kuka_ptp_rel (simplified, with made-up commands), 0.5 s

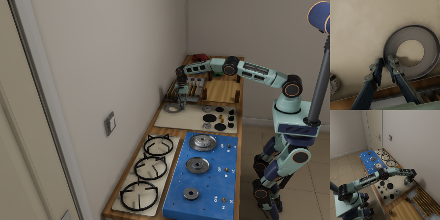R joints 6 71 -18 41 19 70 71, 705 -141 879, 1 1 -100, 100 0 1, 17. Torso joints 390. Base. Camera 341 1534 1886, 24 -82 -51, -97 -25 -5

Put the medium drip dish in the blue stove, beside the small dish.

PTP_REL {A1 -0.33, A2 -0.17, A3 -0.20, A4 0.56, A5 -0.21, A6 -0.57, A7 0.19}
GRIP(1.2)
